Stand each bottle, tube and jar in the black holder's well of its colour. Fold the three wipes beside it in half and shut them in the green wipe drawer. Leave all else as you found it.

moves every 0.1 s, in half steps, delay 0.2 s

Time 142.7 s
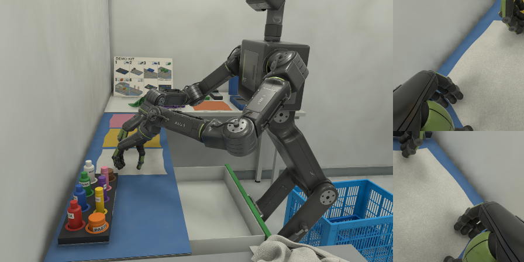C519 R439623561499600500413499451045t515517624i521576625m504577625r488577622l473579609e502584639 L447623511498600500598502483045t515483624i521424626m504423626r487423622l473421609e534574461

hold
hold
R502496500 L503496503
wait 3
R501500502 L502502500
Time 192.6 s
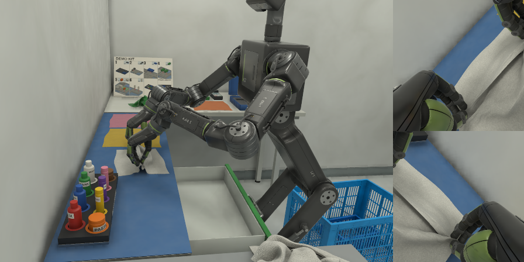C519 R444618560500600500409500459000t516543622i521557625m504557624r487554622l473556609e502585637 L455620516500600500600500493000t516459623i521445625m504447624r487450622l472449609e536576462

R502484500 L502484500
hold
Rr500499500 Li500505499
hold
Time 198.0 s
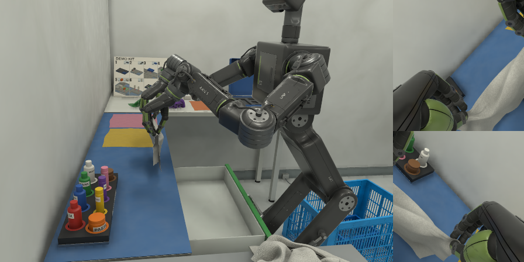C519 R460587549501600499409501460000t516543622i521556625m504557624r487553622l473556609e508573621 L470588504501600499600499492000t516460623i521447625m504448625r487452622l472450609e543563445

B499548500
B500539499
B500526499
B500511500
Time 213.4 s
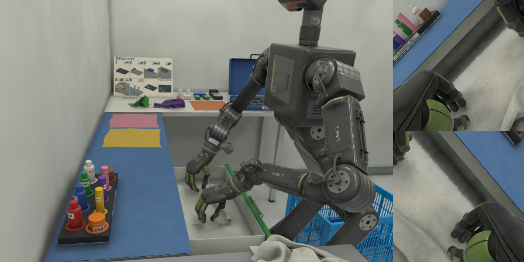C519 R509647520513599506409514460013t515533624i521561625m504561625r487561622l472563609e543599603 L517649475486599500599514493013t515467624i521439626m504439625r488439621l473436609e590584411

hold
hold
R502498500
hold
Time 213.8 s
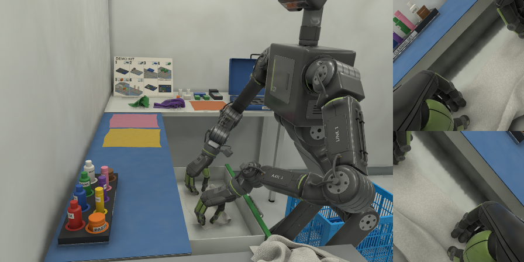C519 R509649520513599506409514460013t515533624i521561625m504561625r487561622l472563609e544600603 L517651475486599500599514493013t515467624i521439626m504439625r488439621l473436609e590585411

hold
R501502502 L500502502
R501504502 L500504502
L502504500
hold
R500500500 Lt501502501
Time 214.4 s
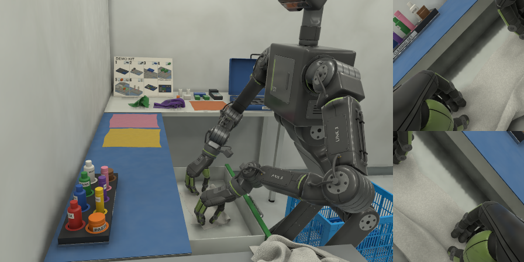C519 R509650520512599506409514460013t515533624i521561625m504561625r487561622l472563609e544600603 L517651475486599500599514493012t515466624i521439626m504439625r488439621l473436609e590585412

hold
hold
R500502502
R500506502 Lt501503501
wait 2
Lt501504501
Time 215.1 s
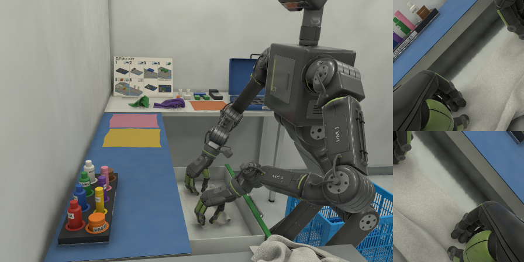C519 R509650520512599505409513460011t515533624i521559625m504560625r487561622l472563609e544600603 L517651475486599500599514493012t515466624i521439626m504439625r488439621l473436609e590585412

R503504503i501503501
R505504503 L500504502
R509504504 L497504503
R511504505 L495504503t501504501
R513504505i500503501 L495504503
R513504505 L493504504
R513504505i500503501 L493506504
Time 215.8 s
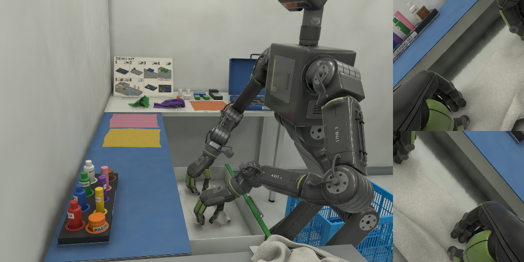C519 R510650520512599505409513460012t515533624i521560625m504560625r487561622l472563609e545600603 L516651475486599500599514493013t515467625i521439626m504439625r488439621l473436609e589585412

R515506508m501501500 L493506504
R515506508 L493506502t501502500
R513506507i500502501 L493506502
R513506507m499500500 L493506502t501501500
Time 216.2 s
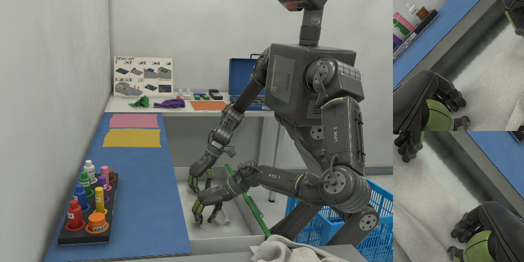C519 R512650521512599505409513460013t515533624i521561625m504561625r487561622l472563609e546600604 L515651476486599500599514493014t515468625i521439626m504439625r488439621l473436609e588586413

R515506508 L493504502
R515506506 L495504503
R511506505 L495504503
Lt501500500
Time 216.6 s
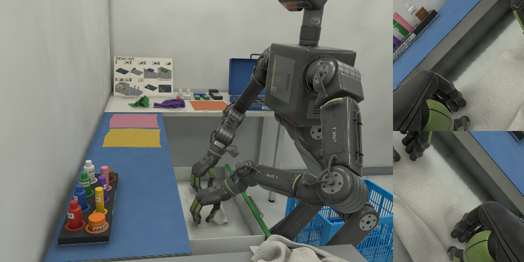C519 R515650522512599505409513460013t515533624i521561626m504561625r487561622l472563609e548601605 L513651476486599500599514493014t515468624i521439626m504439625r488439621l473436609e587586413

hold
hold
R497506503 Lt500500501
R491506502
R485506500 L500504498
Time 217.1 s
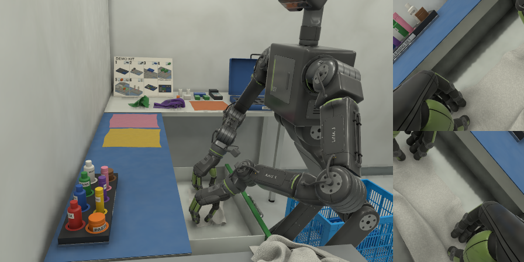C519 R516650522512599505409513460013t515533624i521561626m504561625r487561622l472563609e548601605 L512651476486599500599514493013t515467624i521439626m504439625r488439621l473436609e587587414

R484504498
R484504498i500505501 L501504496500500500500
R482504497 Lt500502500
R480504499i500506501
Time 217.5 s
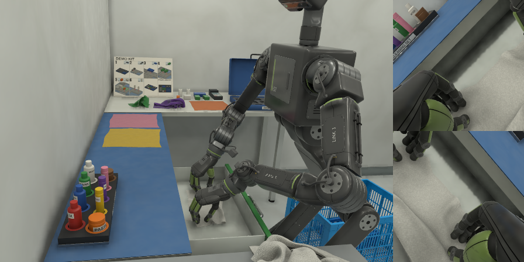C519 R513650521512599505409513460011t515533624i521558625m504560625r487561622l472563609e547600604 L512651476486599501599514493012t516466625i521439626m504439625r488439621l473436609e587587413

R482504497m501500501 L500504498t499503500
R482504497i501506502 L501504496
R482504497i501506502m501501501 Lt498504501
R482504497i501507502m500502501
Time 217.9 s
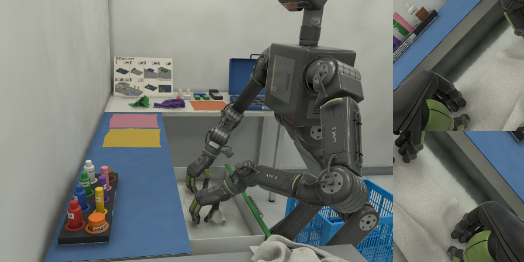C519 R509650520512599505409513460011t515533624i521559625m504560625r487561622l472563609e545600603 L513651476486599501599514493012t516466624i521439626m504439625r488439621l473436609e587586413

R482504497e487494495 L501504496
R484506500m499502501
R485506500 L501504496t499504501
R487506501
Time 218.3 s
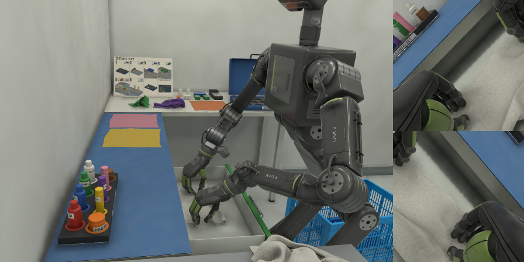C519 R506650519512599505409513460012t515533624i521560625m505560625r487561622l472563609e543599602 L513651475486599501599514493012t515466624i521439626m504439625r488439621l473436609e587586413

R488506499i500507502m500502501
Rm500503501 L500504498
hold
Lt499504501
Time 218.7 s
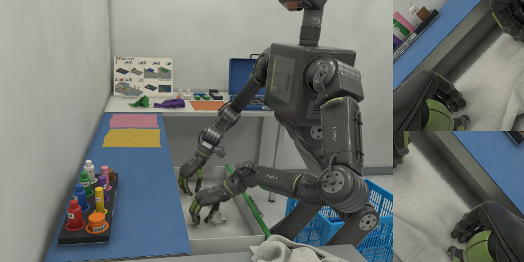C519 R503650519512599505409513460012t515533624i521560625m504560625r487561622l472563609e541599601 L513651475486599501599514493012t515467624i521439626m504439625r488439621l473436609e587586413

hold
R501504504 L500502498
R501496504 L500494498
R501486504m500501500 L502482499e494490490
R503476503m500499499 L504472501t499501500
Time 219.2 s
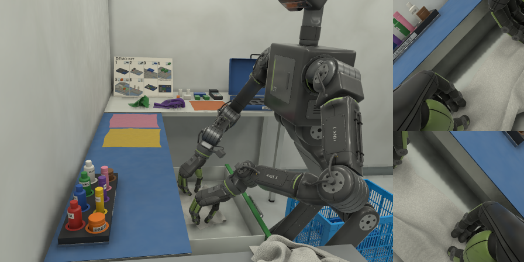C519 R502649519512599505409513460014t515533624i521562626m504562626r487561622l472563609e541599600 L513651475486599501599514493014t515468625i521439626m504439625r488439621l473436609e587586413

R507472504i500497499 L509470504t500498499
R513472507497500503500i500495498 L516474508499500496500t501497499
R518476511496500507500i500495498m500499500 L522480510501500490500
R524482512496500509500 L524484512499500489500
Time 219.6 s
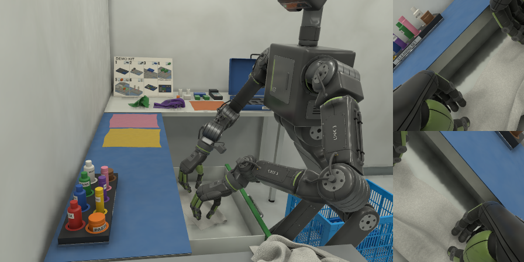C519 R503645519512599505409513460015t515533624i521565626m504562625r487561622l472563609e540598601 L514646475487599501599513493015t514469625i521439626m504439625r488439621l473436609e587584411

R528486513496500509500i500499500 L524486512499500489500
R528486513496500507500 L526486513499500489500
R526486513498500508500 L526488513500500492500
R524486512498500508500 L524488512500500492500
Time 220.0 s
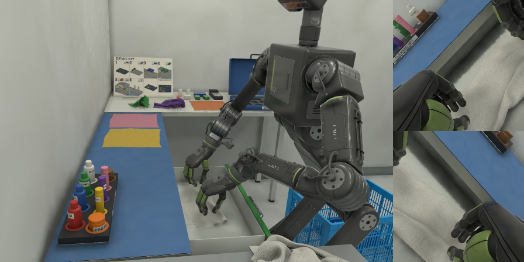C519 R508641522506600502409506460013t515533624i521561625m504561625r487561622l472563609e544599606 L519643477495600500600505493013t515467624i521439626m504439625r488439621l473436609e586583410

R520488509497500505500 L520490509500500492500
R511494507497500503500e503496511 L513494505
R503498503500500502500e497496503 L505498503
hold
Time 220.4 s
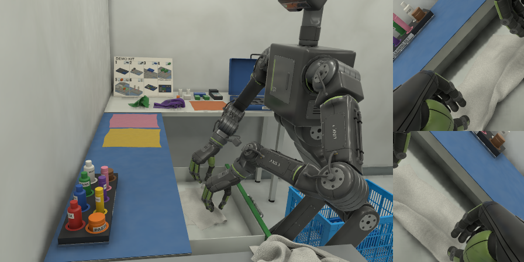C519 R512639524501600500409501460013t515533624i521561625m504561625r487561622l472563609e547599610 L524641479500600500600500493013t515467624i521439626m504439625r488439621l473436609e586583410

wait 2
L500498500
R502500499t500487500i500512500m500513500r500509500l500511500 L504500501t500511500i500490500m500489500r500490500l500490500
R501506494500496502500t500477500i500520500m500519500r500522500l500518501 L507506504
R502510490499494504500i500520500 L511510507500498500500m500492500r500491500l500492500
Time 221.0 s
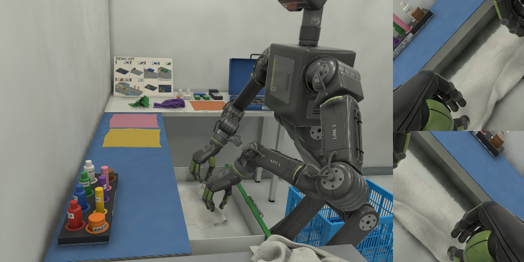C519 R512639524501600500408501460013t515533624i521561625m504561625r487561622l472563609e547598610 L524641480500600500600500493013t515467624i521439626m504439625r488439621l473436609e586583410

R503510488497494503500m500512500r500513500l501509499 L513510507500496500500t500503500
R503510488497494503500l500506499 L513508507
R502512490499494504500r500502500 L513510507500498500500
R504512493499496504500l500503500 L511512505500498502500
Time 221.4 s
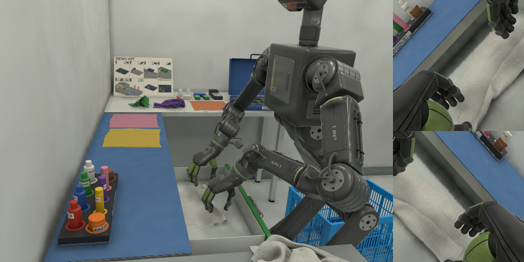C519 R512641522499600499410498457055t515511624i521582625m504580625r487582622l472581610e547599610 L526643480500600500600500494034t515478624i521429626m504429625r488428621l473427609e587584411

R503514495 L509514504
R501514496500498502500 L505514503500498500500
R500514498 L503516503e497502503
R500516500 L501516502
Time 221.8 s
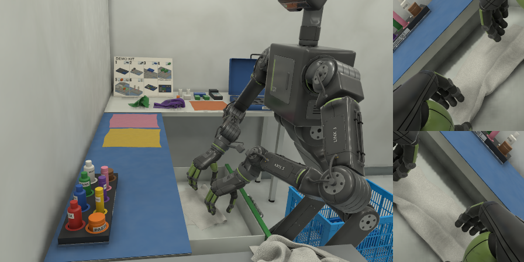C519 R513644520497600498411496454059t515510624i521583625m504584625r487584622l472586609e548600609 L528646481500600500600500495034t515478624i521429626m504429625r488428621l473426609e589586413

R500516500 L500516500
R502514500 L502514500
R501514502 L502514500
R501510502 L501510502
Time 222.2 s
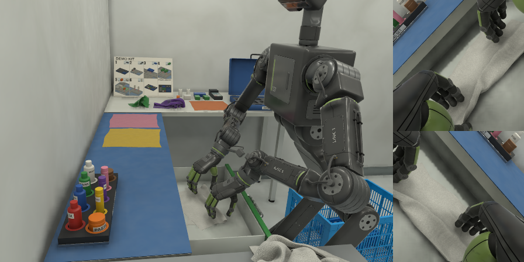C519 R513648519496600498412496453059t515510624i521583625m504584625r487584622l473586609e549600608 L528649482500600500600500496034t515478624i521429626m504429625r488428621l473426609e589587413

hold
hold
hold
R500498500t500513500i500488500m500488500r500488500l500488500 L500500500t500489500i500506500m500511500r500511500l500510500
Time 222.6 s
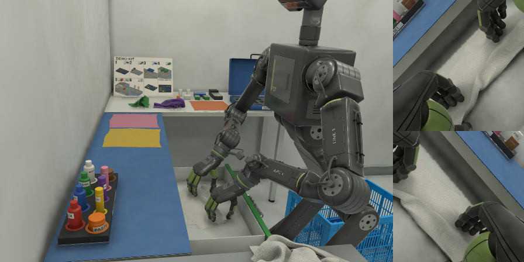C519 R513650520496600498412496453059t515510624i521583625m504584625r487584622l473586609e550600608 L528652482500600500600500496034t515478624i521429626m504429625r488428621l473426609e589588414

R499498498
R497498497t500512500i500488500m500488500r500488499l500490500 Lt500495500i500507500m500505500r500505500l500505500
R496500499t500510500l500491500 L500500500t500499500m500501500r500504500l500504500
R496500499i500495500m500495500r500494500l500495500 Lt500496499i500504499m500502500r500506500l500506500
R496498499t500503500i500495500m500495500l500495500 Lt501489497i500506498m500504499
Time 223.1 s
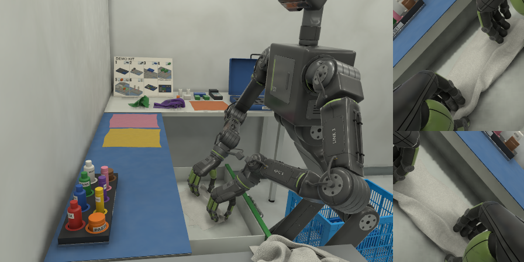C519 R512650519496600498412496453035t515522624i521571625m504572625r487572622l472574609e550600608 L528652482500600500600500496017t515469624i521435626m504438625r488437622l472435609e589587414

R496498499i500498500m500499500r500493500l500495500 L500500500t501486495i499508497m500505498r500504500
R496498499t501507498i500496499m500497499r500494500l500494500 Lt501490497r500502500l500502500
Rt501513497i500494498m500496499r500495500 L498498501t500496499i500503500
R498498500i500494498 Li500501500m500501500
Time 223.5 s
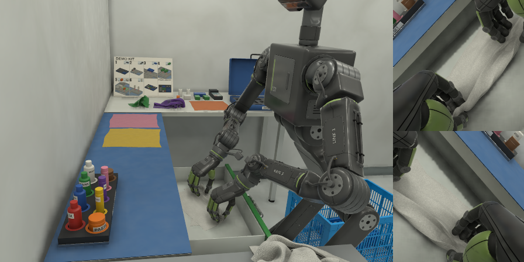C519 R511650519496600498412496453024t515527624i521566625m504566626r487566622l472567610e549600608 L528652482500600500600500496004t516461622i521441624m504441624r488443622l472441609e589587414

R496498499r500498500l500499500 Lt500499500i500502500r500501500
R497498497t500501500i500499500r500498500l500498500 Lt500500501i500501500r500502500l500501500
R497498497t500497501i500500501 Lt500502501i500500501
Rt500495501i500501501r500498500l500498500 L500498502t500503501m500500501l500502500
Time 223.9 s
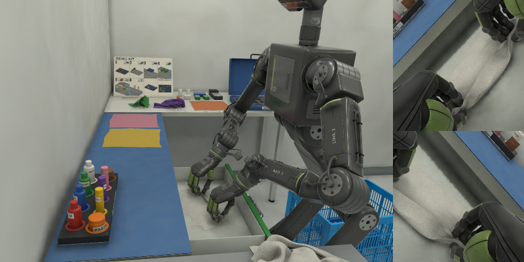C519 R511650518496600498412496453007t516539622i521560623m504563625r487560622l472562609e549600607 L528652482500600500600500496001t516459622i521442624m504442624r488444622l472442609e589588414

R498500501t500496501 Lt500503501r500501500
Rt500496501 Lr500501500
Lt499502501m500501500l501501500
Rt500498501i500501501 Lr500501500
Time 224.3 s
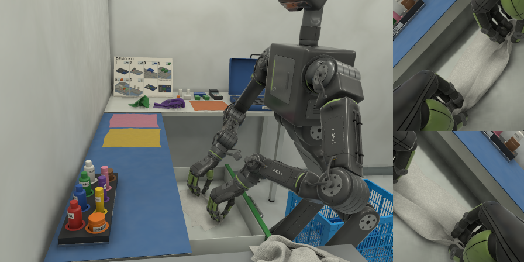C519 R510650518496600498412496453011t516535623i521561624m504562625r487558622l472560609e549600607 L527652482500600500600500496004t516462623i521442625m504443625r488446622l472444609e589588414

Rt500498501m500500501 Ll500501500
Lr500501500l500501500
Rr500499500l500499500
Rt500501500m500499500l500498500
R502494500t499500500l500499500 Lt500497499i500501500m500501500
R502488500t500497500i500503500m500503500r500505500l500505500 L500498500t501493498i500503499m500502500
R502484500t500492500i500508500m500508500r500512500l500508500 Lt501491497i500504498m500503499
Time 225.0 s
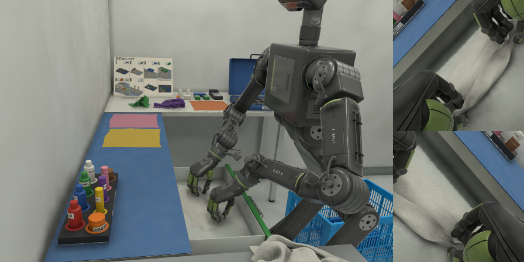C519 R510650518496600498412496453015t515532624i521562625m504562625r487557622l472559609e549600607 L527652482500600500600500496006t515464624i521443625m504443625r488448622l473446609e589588414

R501480502t500491500i500509500m500509500r501510500l500512500 L500496500i500504499r500501500l500501500
R501480502r500510500l501509500
R502482500l501507500e491494504 L502496500
R504486501
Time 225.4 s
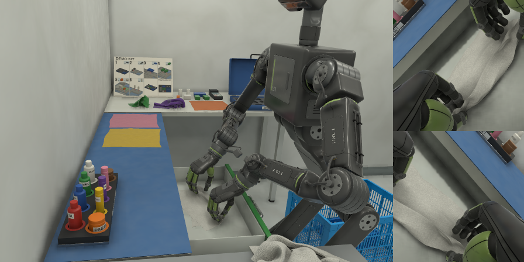C519 R510646518496600498412495453031t515524624i521570625m504570625r488568622l472569610e548600607 L527651482500600500600500496000t515460623i521444625m504445625r488448622l472446609e589588414

Rr500501500
hold
hold
R494500499
R491502496
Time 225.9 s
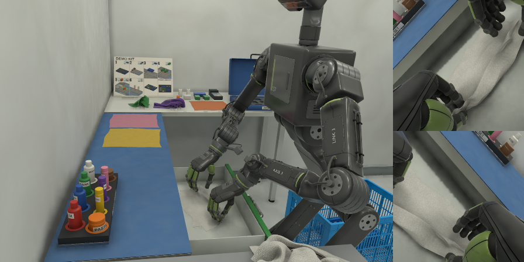C519 R510645518496600498412496453034t515522624i521571625m504571625r487572622l473574610e547599607 L528651482500600500600500496000t515460623i521444625m504445625r488448622l472447609e589587414

R491506496
R493510496
R496514499
R500514500
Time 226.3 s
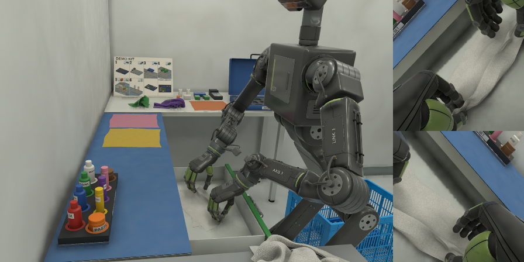C519 R509646517496600498412496453034t515522624i521571625m504571625r487572622l473574610e546599606 L528651482500600500600500496000t515460623i521444625m504445625r488448622l472447609e589587414

R504514501
R502512500
hold
hold
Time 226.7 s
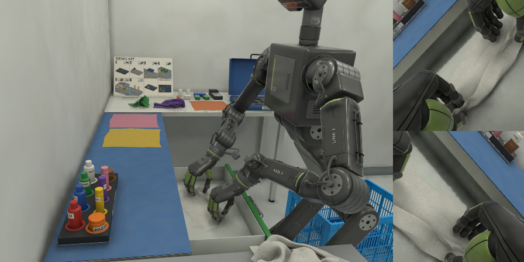C519 R508649517496600498412496453034t515522624i521571625m504571625r487572622l473574610e547600606 L528651482500600500600500496000t515460623i521444625m504445625r488448622l472447609e589587414

hold
R501502502
R501504502
hold
hold
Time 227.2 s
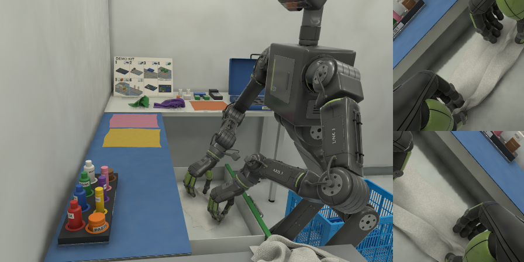C519 R508650517496600498412496453034t515522624i521571625m504571625r487572622l473574610e547600606 L528651482500600500600500496000t515460623i521444625m504445625r488448622l472447609e589587414

hold
Rt500504500i500495500m500495500r500495500l500497500
R500502500
Rt500504500i500495500m500495500r500495500l500496500
Rt500504500i500494500m500495500r500495500l500496500
Ri500495500m500495500r500495500l500495500
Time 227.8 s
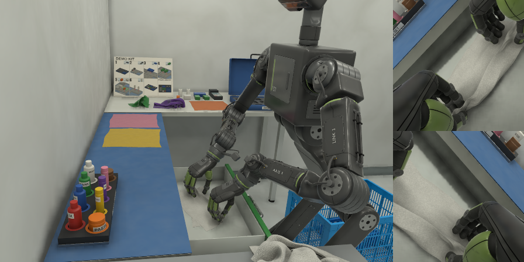C519 R508650517496600498412496453028t515525624i521568626m504568625r487568622l473571610e547600606 L528651482500600500600500496000t515460623i521444625m504445625r488448622l472447609e589587414

Rt500503500i500494500m500495500r500495500l500495500
Rt500503500i500494500m500494500r500495500l500495500
Rt500504501i500494500m500494500r500495500l500494500
Ri500494500m500494500r500494500l500494500
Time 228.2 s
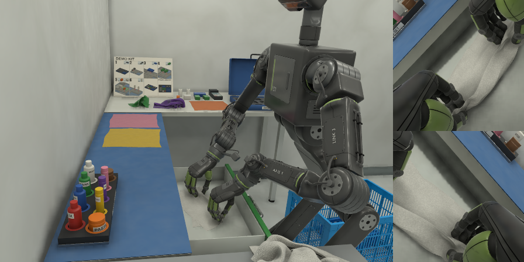C519 R508650517496600498412496453018t515528624i521561626m504562626r487563622l473566610e547600605 L528651482500600500600500496000t515460623i521444625m504445625r488448622l472447609e589587414

Rt500505500i500494500m500494500r500494500l500494500
R500502502t500506500i500494500m500494500r500494500l500494500
Rt500507500i500493499m500494500r500494500l500494500
Rt500506499i500494498m500494499r500494500l500494499
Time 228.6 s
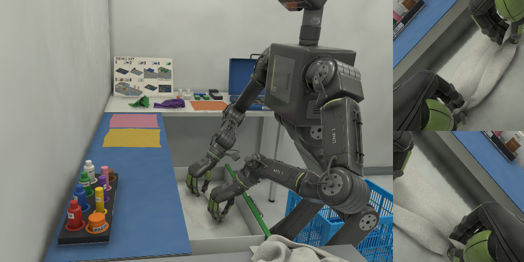C519 R508650517496600498412496453007t515533625i521554626m504554626r487556622l472558610e547600605 L528651482500600500600500496000t515460623i521444625m504445625r488448622l472447609e589587414

Rt501508499r500495500l500494499
Rt501508498i499495499m500498499
Rt502513496i498493497m501497498
Rt502517494i498490496m501495497
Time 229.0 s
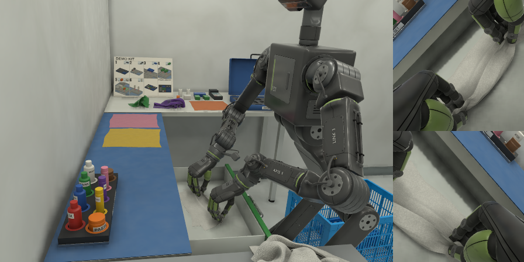C519 R508650517496600498412496453000t514536625i522550626m504549626r487548622l472551609e547600605 L528651482500600500600500496000t515460623i521444625m504445625r488448622l472447609e589587414

Ri499490496
hold
hold
R500502502
hold
R498502501
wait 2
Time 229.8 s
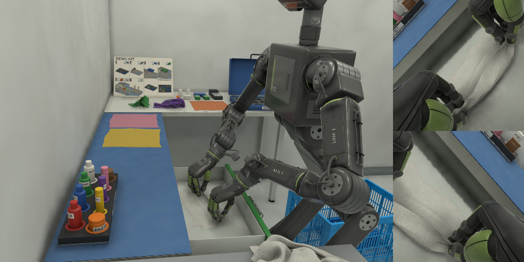C519 R508650517496600498412496453000t514536625i522549625m504549626r487547622l472549609e547600605 L528651482500600500600500496000t515460623i521444625m504445625r488448622l472447609e589587414

R498502501
hold
hold
R500502502
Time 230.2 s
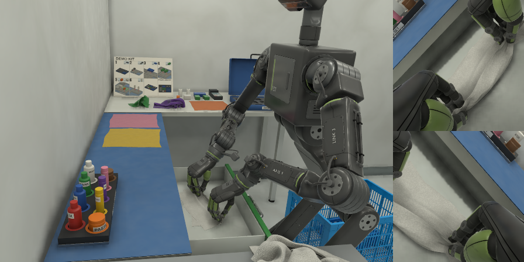C519 R508650517496600498412496453000t514536625i522549625m504549626r487547622l472549609e547600605 L528651482500600500600500496000t515460623i521444625m504445625r488448622l472447609e589587414

hold
hold
R500502502
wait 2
R500498502t502516495i498492497 L500494502
R500494502t502515495i498493497m500496498 L498490501t500495499
R500488502 L498488501
R500484500t502514496 L500486500
R500482500 L500484502r500501500l500501500
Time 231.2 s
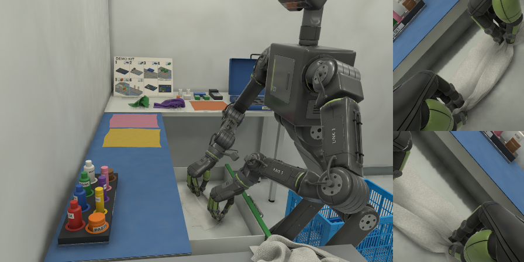C519 R507650517496600498412496453000t514536625i522549625m504549626r487547622l472549609e547600605 L527650482500600500600500496000t515460623i521444625m504445625r488448622l472447609e588587414

R502482500t503513496 L498484501m500503500
R501482502i499494498 L498482501
R502482500 L500482500
R500482500 L500484502t501494498i500504499r500501500
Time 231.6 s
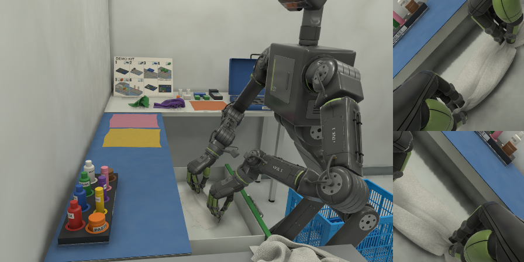C519 R507646517496600498412496453000t513536625i521549625m504549625r487547622l472549609e546600605 L527647482500600500600500496000t515460623i521444625m504445625r488449622l472447609e588587413

R500482500 L498484501l500501500
R502482500 L498484501
R502486500 L498486500
R500492500 L500492500
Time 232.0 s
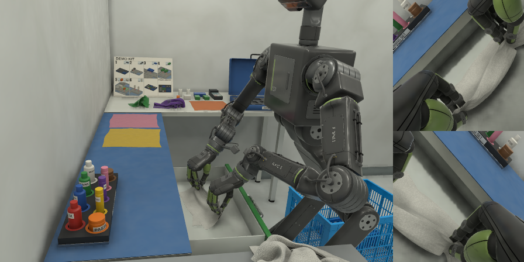C519 R507643516496600498412496453000t513537625i521549625m504549625r487547622l472549609e545599605 L526644482500600500600500496000t515460623i521444625m503446626r488450622l472448609e587586413

Re491496502
hold
R501498502
hold
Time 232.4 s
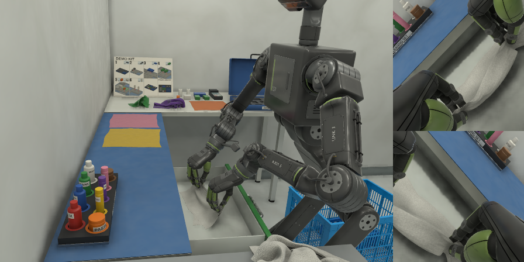C519 R507641516496600498412496453000t513537625i521549625m504549625r487547622l472549609e544599605 L526643482500600500600500496000t515460623i521444625m503446626r488450622l472448609e587586413

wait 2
R500492500 L496492501
R498486501 L492486500498502500500
R496480501500502498500 L487480501
R495478503 L485478500500502500500
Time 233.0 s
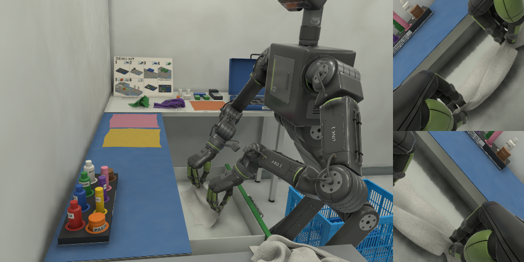C519 R507640516496600498412496453000t513537625i521549625m504549625r487547622l472549609e544599605 L526642482500600500600500496000t515460623i521444625m503446626r488450622l472448609e586586413

R493472502500502498500 L484474500502504500500
R493470502500502498500 L482474499500504500500
R494468500500502498500 L480472499e476488496
R493468502500502498500 L479470501500504500500
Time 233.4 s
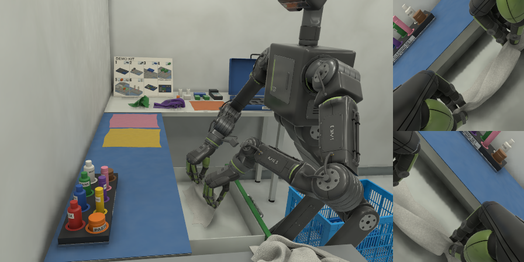C519 R506636517497600499411497454000t513537625i521549625m504549625r487547622l472549609e542598605 L522638481500600500600500494000t516460623i521444625m503446626r488450622l472448609e584584412

R491468502500502498500 L480470499
R493468502501502496500 L480470499500504500500
R495468503 L482468499500504502500
R495466503 L484468500
